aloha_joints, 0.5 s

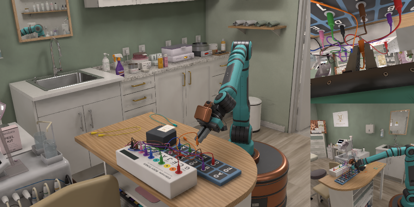R joints -23 5 107 -55 28 69, 815 226 115, 81 -8 -58, 9 100 0, 12. Base. Camera 1858 1048 740, -65 -69 -32, -71 70 -6
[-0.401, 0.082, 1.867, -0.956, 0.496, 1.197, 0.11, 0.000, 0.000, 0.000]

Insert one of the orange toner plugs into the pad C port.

[-0.389, 0.149, 1.789, -0.931, 0.493, 1.163, 0.00, 0.000, 0.000, 0.000]
